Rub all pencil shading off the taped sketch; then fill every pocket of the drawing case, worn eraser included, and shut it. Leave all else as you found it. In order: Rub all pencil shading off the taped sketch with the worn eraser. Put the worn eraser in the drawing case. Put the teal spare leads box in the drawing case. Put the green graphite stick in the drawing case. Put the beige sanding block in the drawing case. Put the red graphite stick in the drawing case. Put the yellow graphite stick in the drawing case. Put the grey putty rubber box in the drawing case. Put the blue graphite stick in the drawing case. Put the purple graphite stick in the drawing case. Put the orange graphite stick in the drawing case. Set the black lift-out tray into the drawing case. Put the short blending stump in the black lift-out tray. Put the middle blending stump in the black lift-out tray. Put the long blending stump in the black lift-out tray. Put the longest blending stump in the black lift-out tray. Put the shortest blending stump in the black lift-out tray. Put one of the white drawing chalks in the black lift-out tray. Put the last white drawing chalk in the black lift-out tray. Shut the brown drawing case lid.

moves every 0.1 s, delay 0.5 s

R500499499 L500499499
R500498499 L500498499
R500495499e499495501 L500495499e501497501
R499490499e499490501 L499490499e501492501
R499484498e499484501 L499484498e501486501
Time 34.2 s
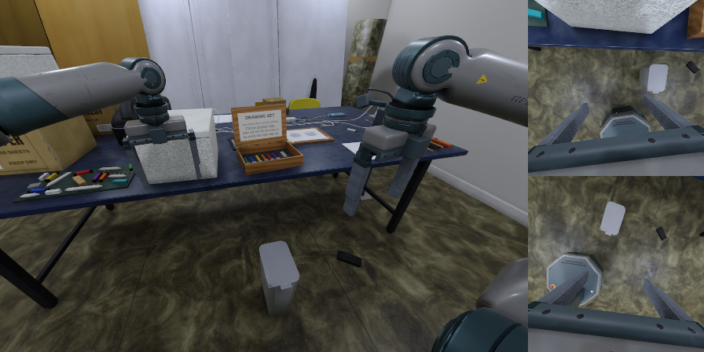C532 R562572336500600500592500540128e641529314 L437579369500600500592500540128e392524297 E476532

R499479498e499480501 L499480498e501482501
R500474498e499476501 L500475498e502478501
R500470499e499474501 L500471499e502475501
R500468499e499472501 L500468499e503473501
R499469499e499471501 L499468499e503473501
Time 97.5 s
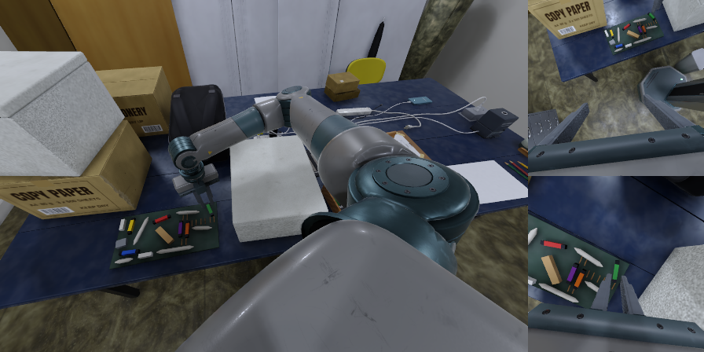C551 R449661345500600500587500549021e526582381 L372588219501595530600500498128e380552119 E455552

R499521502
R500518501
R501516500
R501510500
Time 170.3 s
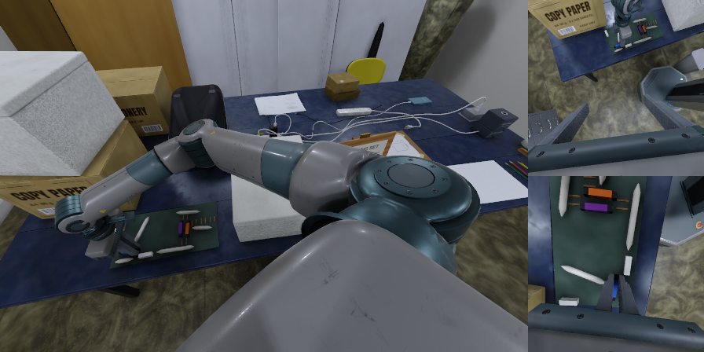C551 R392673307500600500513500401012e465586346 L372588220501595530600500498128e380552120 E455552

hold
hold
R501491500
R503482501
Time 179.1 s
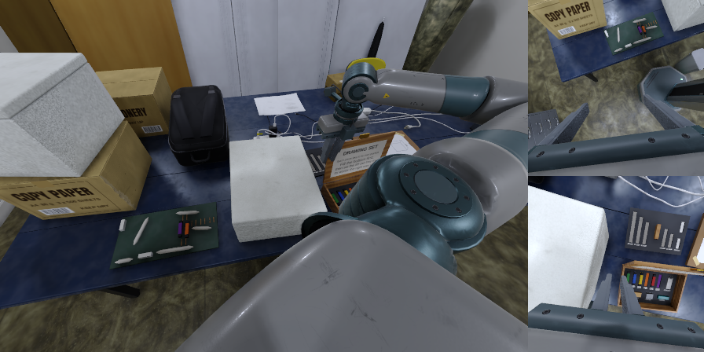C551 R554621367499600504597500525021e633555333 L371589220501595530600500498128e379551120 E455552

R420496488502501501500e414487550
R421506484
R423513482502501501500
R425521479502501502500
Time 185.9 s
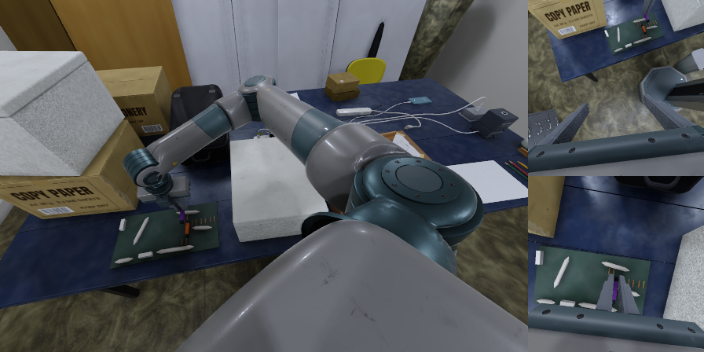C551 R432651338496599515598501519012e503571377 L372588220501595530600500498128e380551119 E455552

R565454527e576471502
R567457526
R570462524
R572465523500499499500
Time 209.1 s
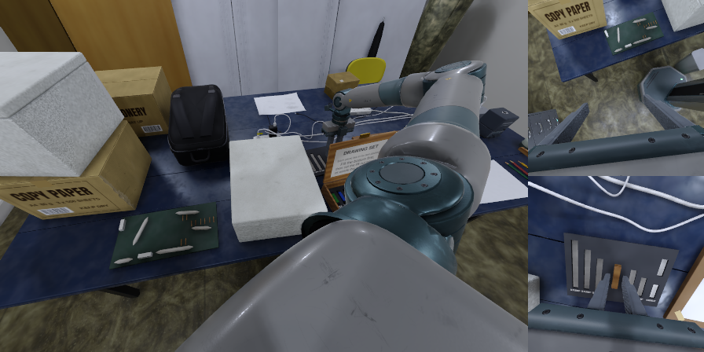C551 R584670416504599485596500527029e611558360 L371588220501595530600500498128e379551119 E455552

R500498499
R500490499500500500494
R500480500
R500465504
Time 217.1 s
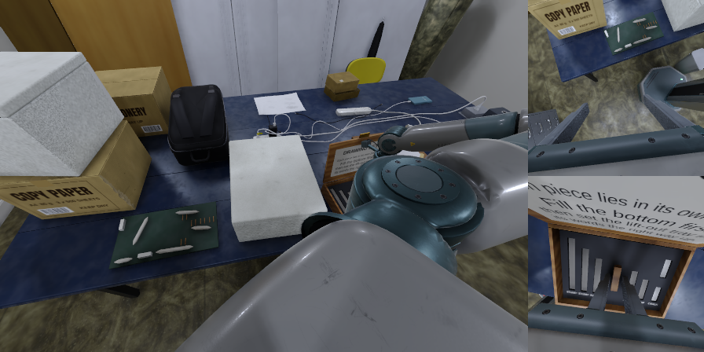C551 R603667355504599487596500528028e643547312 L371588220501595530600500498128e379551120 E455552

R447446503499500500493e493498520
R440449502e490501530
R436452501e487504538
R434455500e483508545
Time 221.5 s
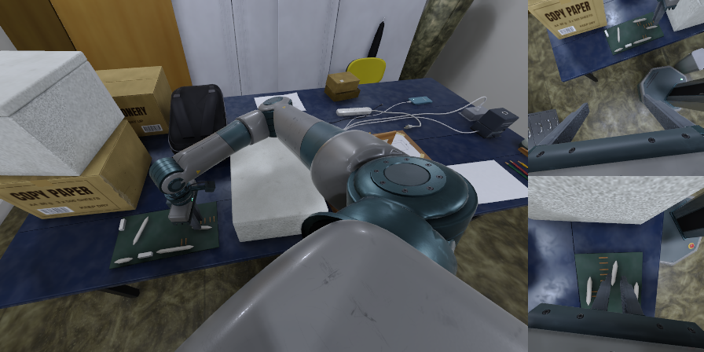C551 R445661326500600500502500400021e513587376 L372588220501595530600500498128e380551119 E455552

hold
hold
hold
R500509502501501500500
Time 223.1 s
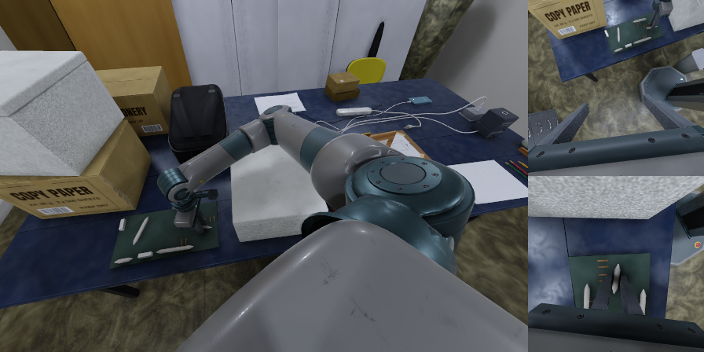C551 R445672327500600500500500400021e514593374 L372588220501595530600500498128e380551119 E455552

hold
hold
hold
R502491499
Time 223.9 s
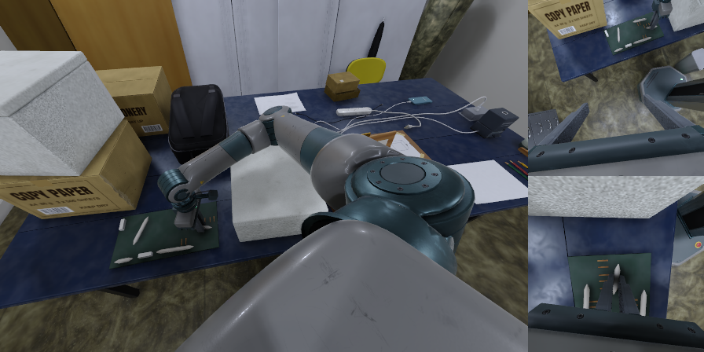C551 R444673327500600501500501400012e514593374 L372588220501595530600500498128e380551119 E455552

R509431516500522500500e508462514
R514429523500525500500e518460516
R520431527499527499500e524461515
R528435532500528499500
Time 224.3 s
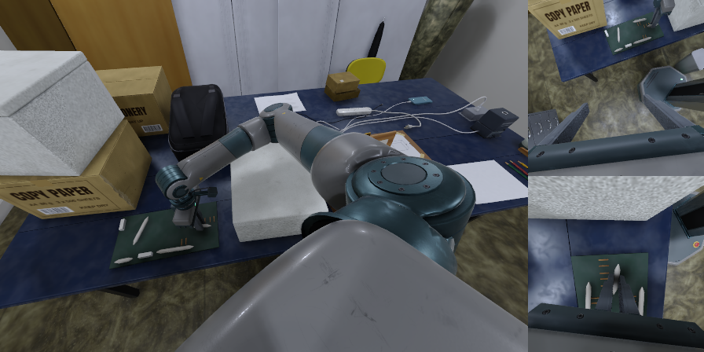C551 R445667327500600500499500400012e514591375 L372588220501595530600500498128e380551119 E455552

R535440535500530499500
R543446536500530500500
R549452535500530500500
R556459533500530499500
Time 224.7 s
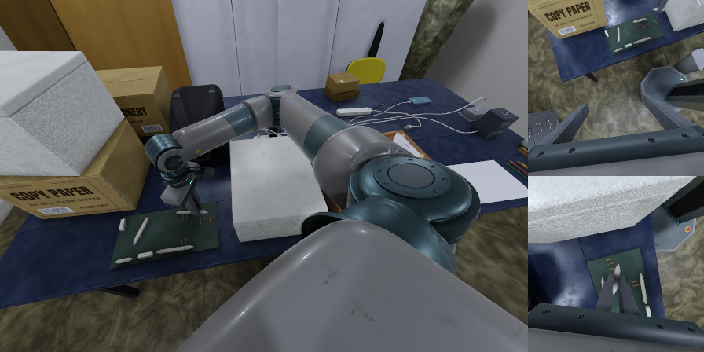C551 R447644332499600500475500403012e518578380 L372588220501595530600500498128e380551119 E455552

R562465531500530499500
R567472528500529499500
R571478525500527499500e581483487 Le498500502
R574484521500525499500e582484480
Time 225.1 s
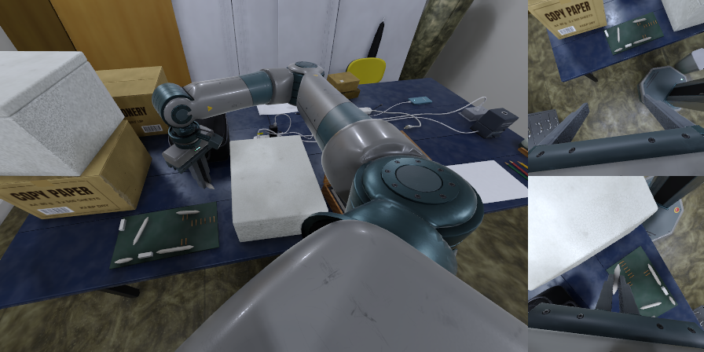C551 R458622344499600500442500418012e533566385 L372588219501595530600500498128e380551119 E455552

R576490517499522499500e584488473 Le498500502
R577496513500516499500
R577501510500509500500
R576505508500504500500
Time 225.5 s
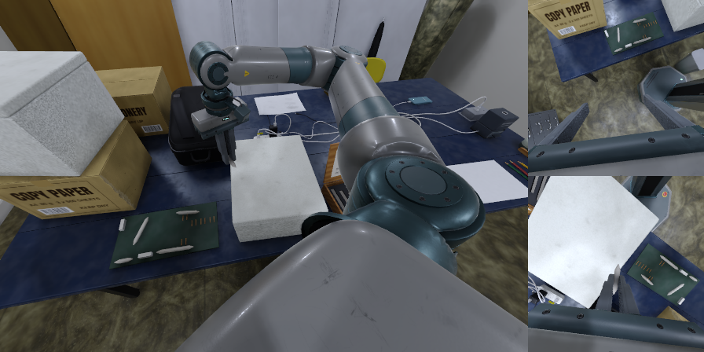C551 R479609355499600500417499445012e558558384 L371588219501595530600500498128e380551119 E455552

R577509505
R577513502
R576516500
R575520499e558488428
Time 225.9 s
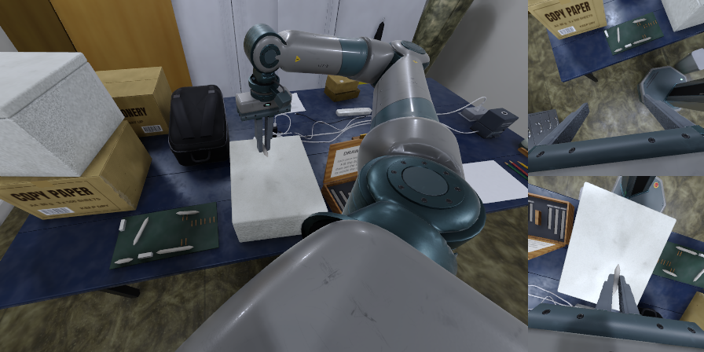C551 R505605362499600500405499470012e588553375 L371588219501595530600500498128e379551119 E455552

R574523497
R572527496
R571529494
R570532492e528489432
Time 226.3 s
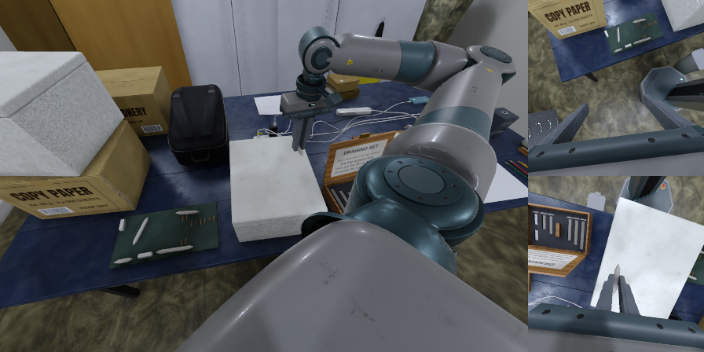C551 R532608364499600500404499473012e617550354 L371588220501595530600500498128e379551119 E455552

R568535491e521493439
R566539491e516495446
R564542491e512498453
R562545490e508502461
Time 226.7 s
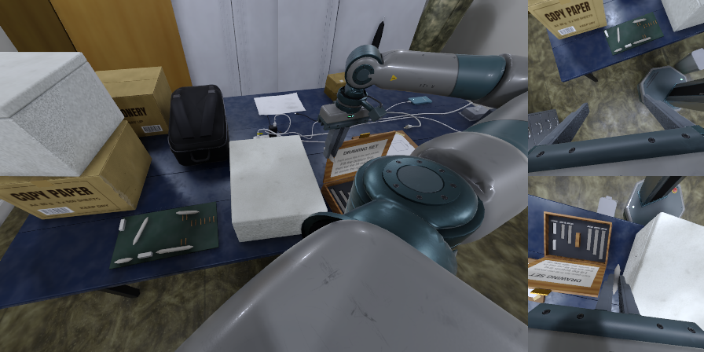C551 R559616363499600499404499473012e636545328 L371588220501595530600500498128e379551120 E455552

R559547490e506505468
R554548490e505509474
R547547491
R536540493
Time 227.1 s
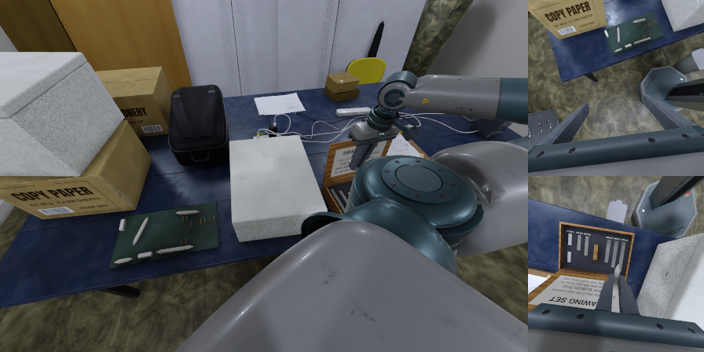C551 R583629361499600499404499473012e644542306 L371588220501595530600500498128e379551120 E455552

R524531495
R513518497
R505508499
hold
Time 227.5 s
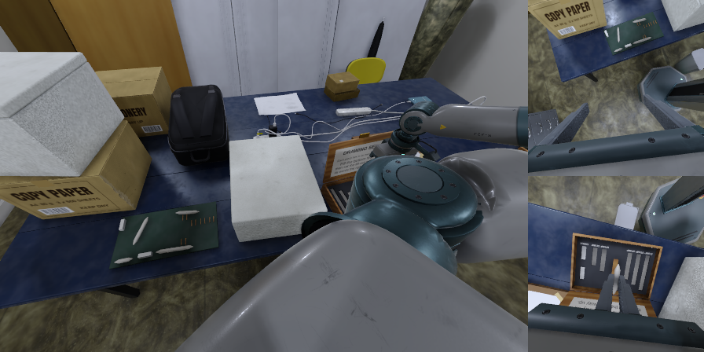C551 R604646357499600499404499473012e647543293 L371588220501595530600500498128e379551120 E455552

hold
R500499500
hold
hold
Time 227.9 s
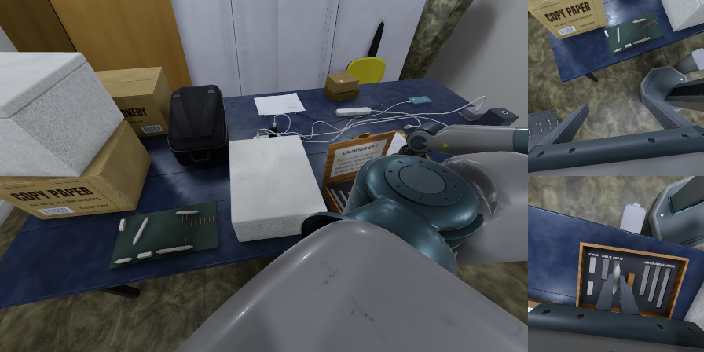C551 R614658355499600499404499473012e647546291 L371588220501595530600500498128e378551120 E455552

hold
hold
R499499500
hold
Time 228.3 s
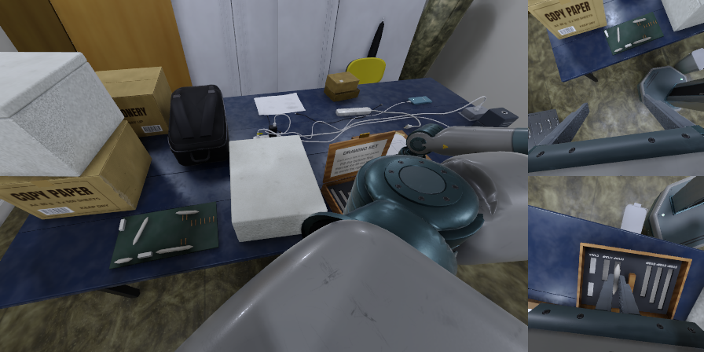C551 R614659355500600500404500473012e647547291 L371588220501595530600500498128e379551120 E455552

hold
hold
R500500499
hold
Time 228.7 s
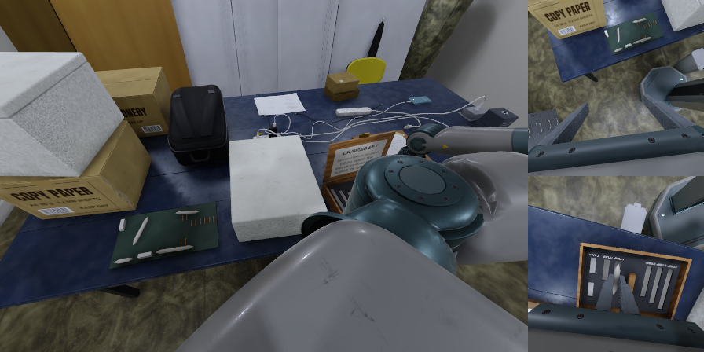C551 R614659355500600500404500473012e647547291 L371588220501595530600500498128e378551120 E455552

hold
hold
R500507500
R499514501501500500500e500511503
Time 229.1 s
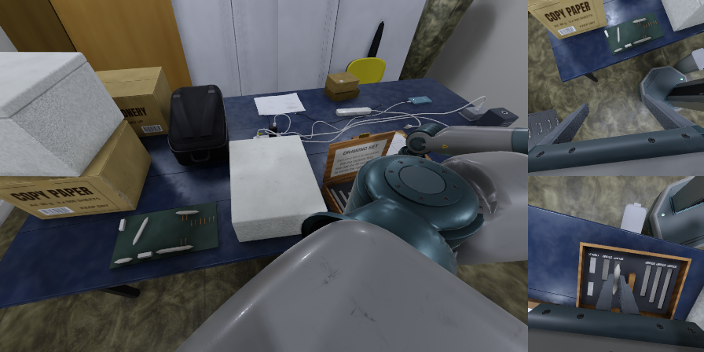C551 R614659355500600500404500473012e647547291 L371588220501595530600500498128e378551120 E455552

R499518501e500512504
R500517500
R501515500
R500512500
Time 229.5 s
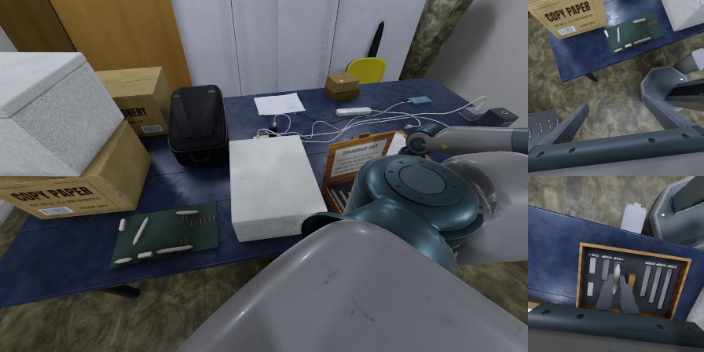C551 R614659355500600500404500473012e647547291 L371588220501595530600500498128e378551120 E455552

R500508499
hold
hold
hold
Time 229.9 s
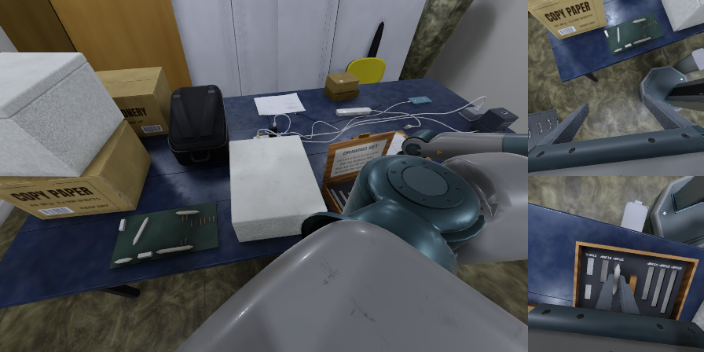C551 R614664355500600500404500473012e647550293 L371588220501595530600500498128e378551120 E455552

R500500500500500499506
hold
R500500500500500500500
hold
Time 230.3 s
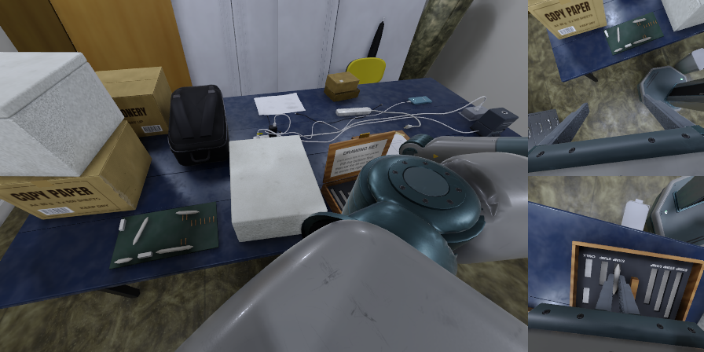C551 R614668355500600500404500473012e647551294 L371588220501595530600500498128e379551120 E455552

R500498500
R500490500
R498480500
R490466502e500486495
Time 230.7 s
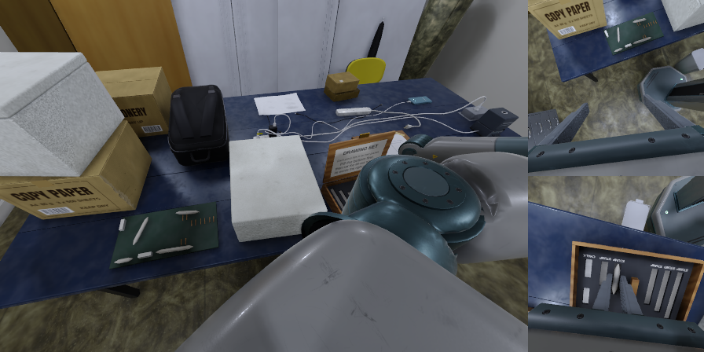C551 R614668355500600500404501473018e647551294 L371588220501595530600500498128e379551120 E455552

R479455505e500486496
R464448509e498487507
R451447512500500500503e496489519
R440450513e494493531
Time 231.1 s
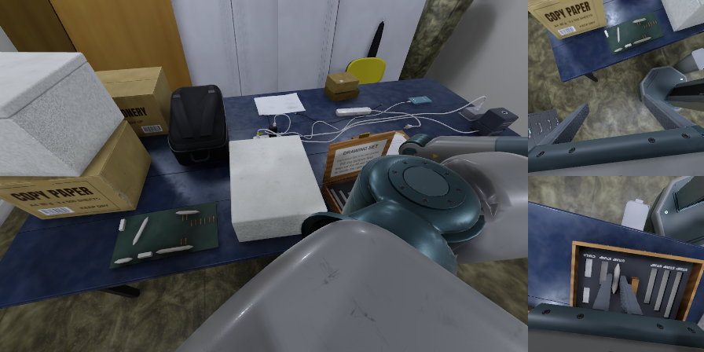C551 R614667355500600500404500473018e647551294 L371588220501595530600500498128e378551120 E455552

R435454513499498500500e492499540
R432457512499494500500
R430459510499489500500
R429462508500486500500
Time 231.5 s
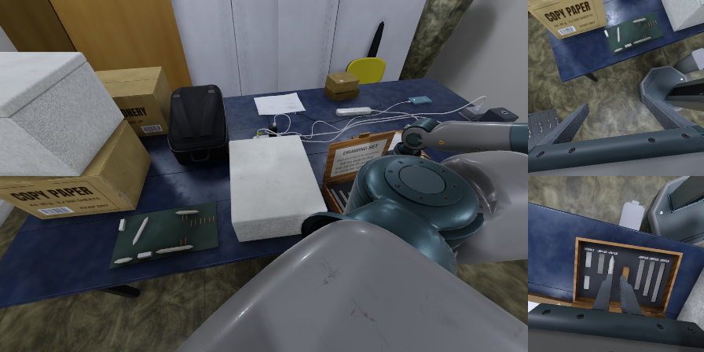C551 R607653357500600501404500473018e647546293 L371588220501595530600500498128e378551120 E455552

R427465507500484501500
R426468505500483501500
R424471504499483501500
R423474502499482500500
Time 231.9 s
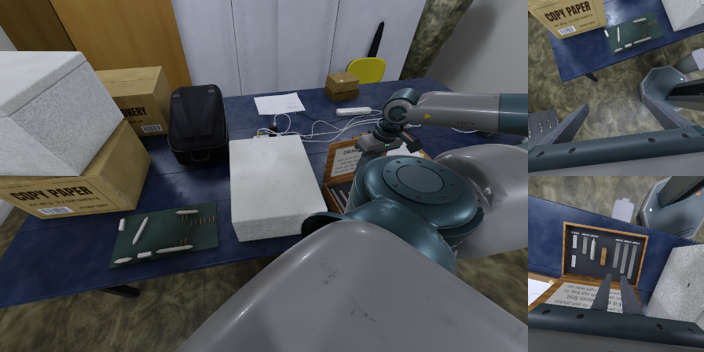C551 R586635362500600500404501471021e644544306 L371588220501595530600500498128e378551120 E455552

R423476500500482500500
R423480498500481500500
R422483496500481501500e427511567
R421488494499480501500e422507561
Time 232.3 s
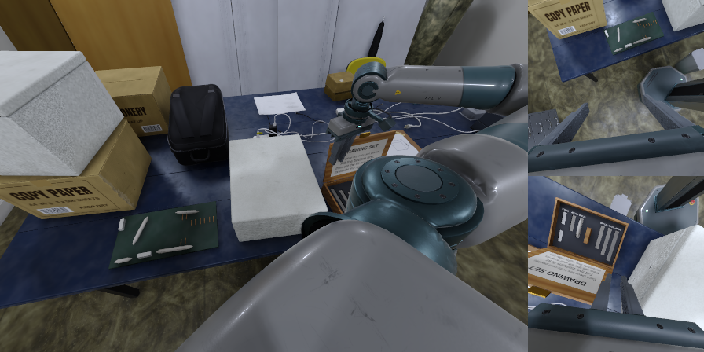C551 R560622365500600501411501454021e636545328 L371588220501595530600500498128e378551120 E455552

R421491492500480501500e416503554
R421497490500480500500
R421501488500480500500
R422507487500480501500
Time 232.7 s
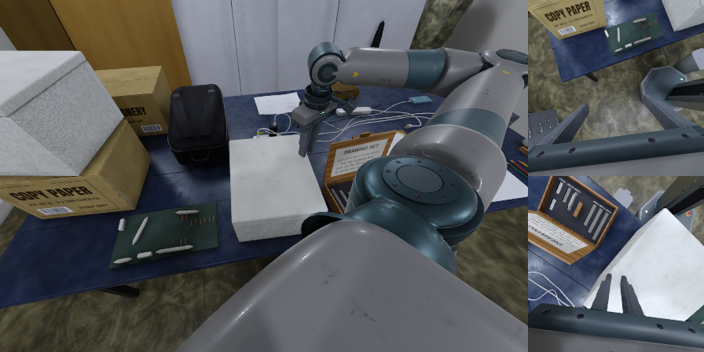C551 R533614366501600500424501435021e616551355 L371588220501595530600500498128e379551120 E455552

R423512485500480501500
R425518483500481501500
R427524482500481501500e419514508
R430531480500481501500e424517502
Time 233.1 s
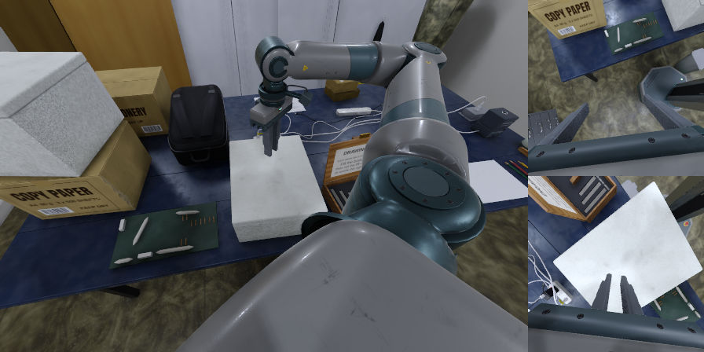C551 R504611364501600500442500418021e587553375 L371588220501595530600500498128e379551119 E455552

R433536480500482501500e429520497
R436543480500482501500e433526492
R440548480500483502500e439529488
R446554480500484502500e446531485
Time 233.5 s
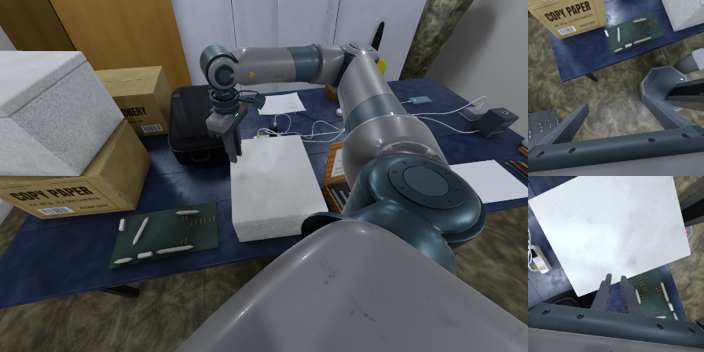C551 R476615359501600500464500407021e556557385 L371588219501595530600500498128e379551119 E455552

R451558481500486502500
R460561483500491501500
R468559486
R480550491
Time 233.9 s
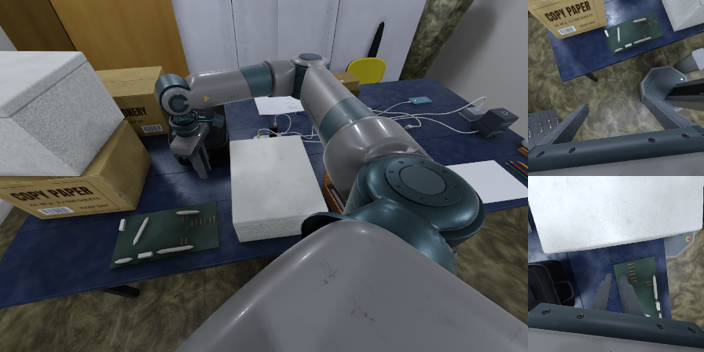C551 R452627352502600499486500401021e529564385 L372588219501595530600500498128e380551119 E455552

R490538496501500502500
R498523499
hold
hold
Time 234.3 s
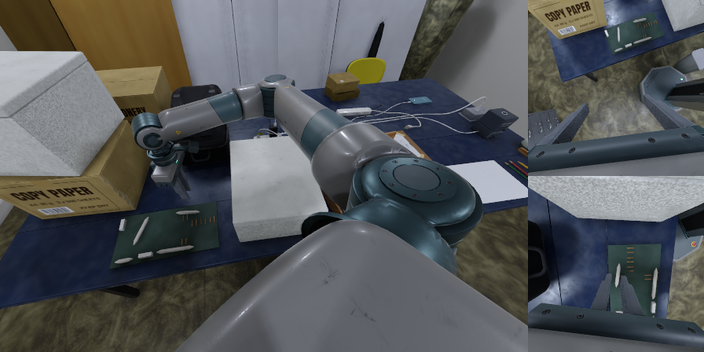C551 R433647345502600499503499400021e510575379 L372588219501595530600500498128e380551119 E455552

hold
hold
hold
hold
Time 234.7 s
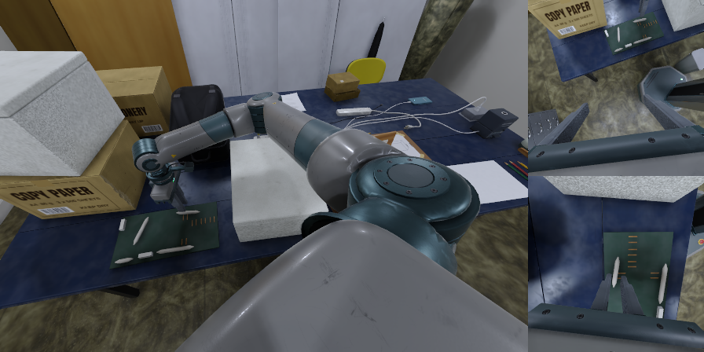C551 R427662342501600500504500400021e505584374 L372588219501595530600500498128e380551119 E455552

hold
hold
R502499501
hold
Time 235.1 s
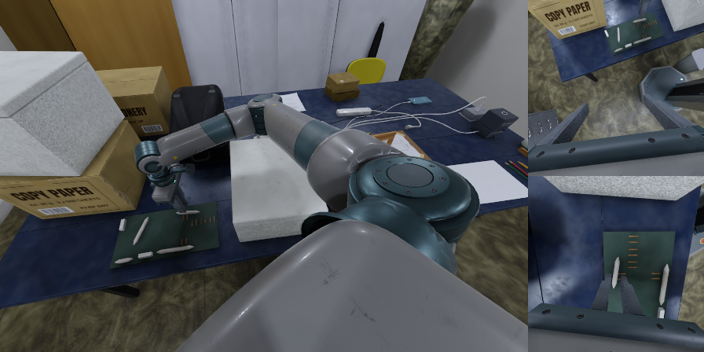C551 R427663342500600500504500400021e505584374 L372588219501595530600500498128e380551119 E455552

hold
R502499500
hold
hold
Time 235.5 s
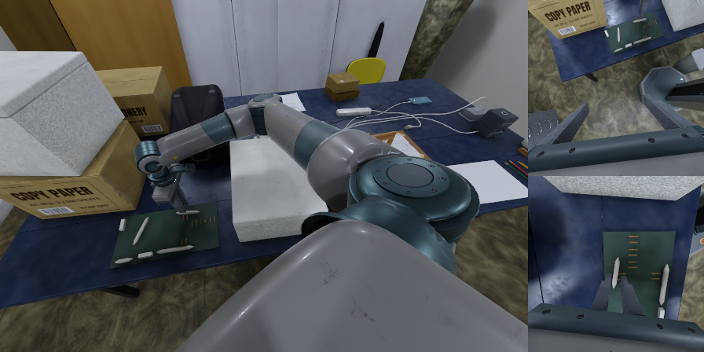C551 R427663342500600500504500400021e505584374 L372588219501595530600500498128e380551119 E455552

hold
hold
hold
R501508500
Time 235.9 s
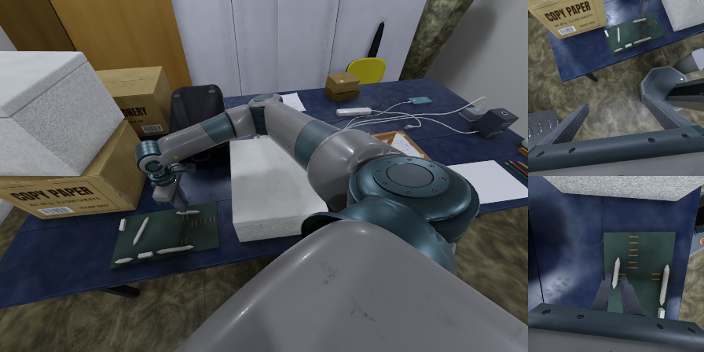C551 R428663343500600500504500400021e506584375 L372588219501595530600500498128e380551119 E455552

R502517500
R502521499
R502519500
R501516500
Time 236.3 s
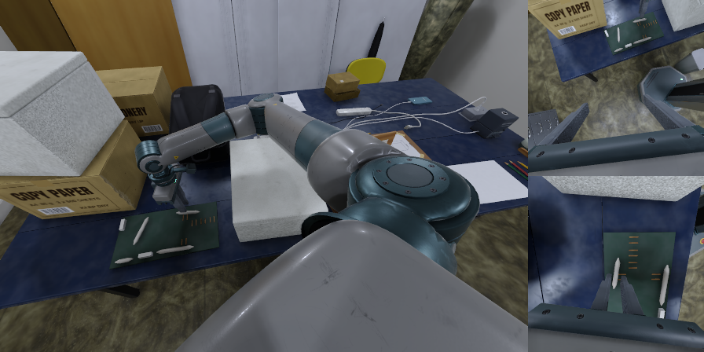C551 R428663343500600500504500400021e506584375 L372588219501595530600500498128e380551119 E455552

R501514500
R501509500
R501505500500500500488
hold
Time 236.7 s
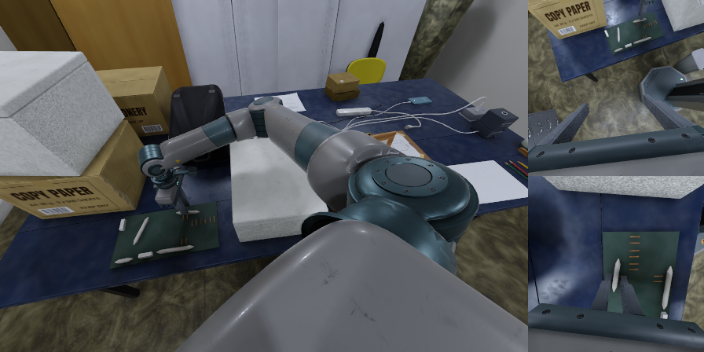C551 R428667343501600500504500400021e506586374 L372588219501595530600500498128e380551119 E455552

hold
hold
R501499500
R501491500
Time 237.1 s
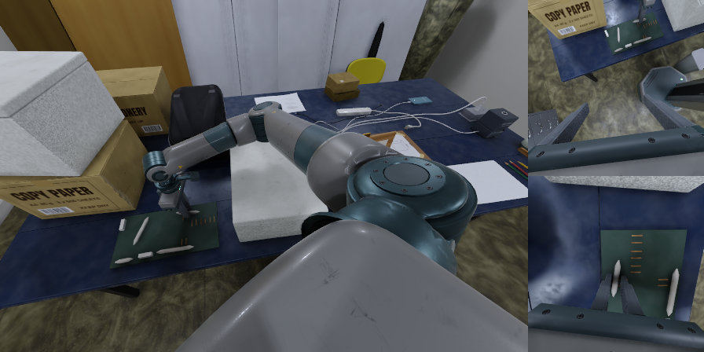C551 R428673343501600500504500400021e506589373 L372588219501595530600500498128e380551119 E455552

R502480500500501500500
R505459502500505500500
R510441504500509500500
R519427509500514500500
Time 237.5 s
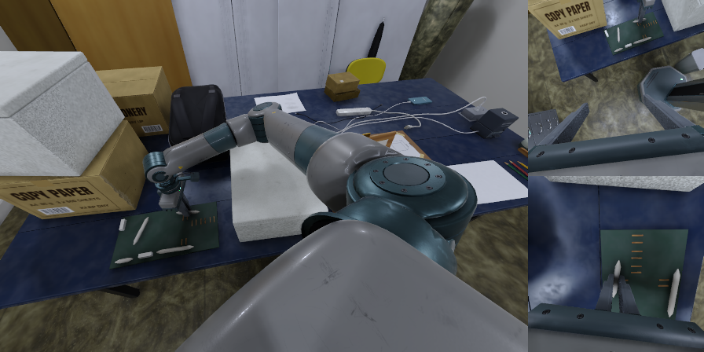C551 R428673343501600500504500400012e506590373 L372588220501595530600500498128e380551119 E455552

R530421513500517500500e527457520
R543422517500518500500
R552426520500519500500
R560432521499520499500
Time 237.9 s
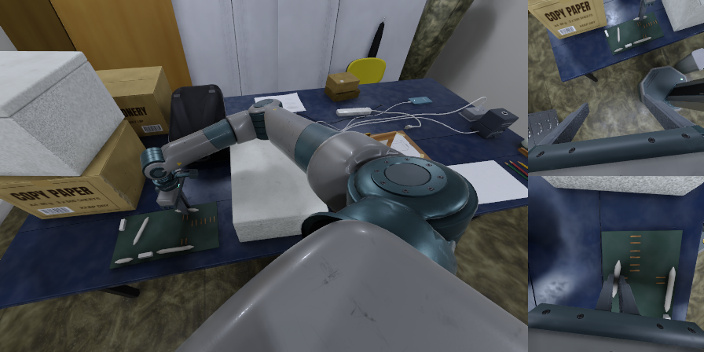C551 R428667343501600500502500400012e506587374 L372588219501595530600500498128e380551119 E455552

R566438521499521499500
R572445520499521499500
R577451519500521499500
R582457518500521499500
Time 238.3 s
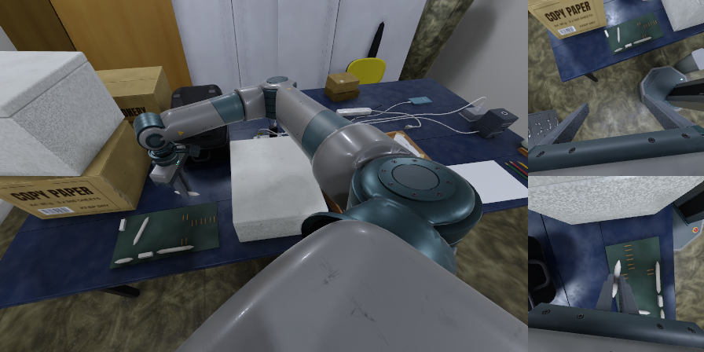C551 R437641347500600501484500401012e516573381 L372589219501595530600500498128e380551119 E455552

R585463516500522499500e586478490
R588470515499522499500e591482482
R590476513499522499500e594486472
R592483511499521499500e594492463
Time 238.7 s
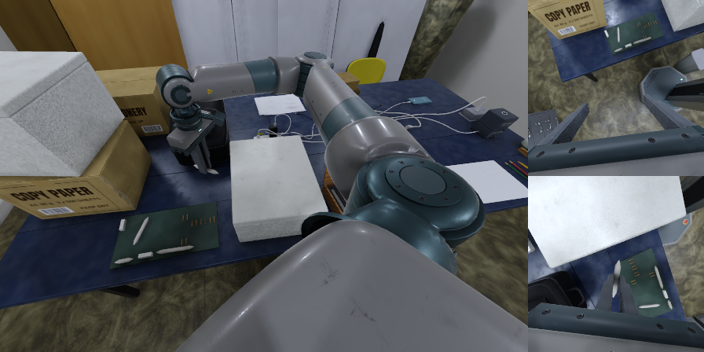C551 R459618354499600500460500408012e538561385 L372589219501595530600500498128e380551119 E455552

R593490509500521499500e594496453
R593498506500521499500
R593506503499521499500
R592514500499520499500
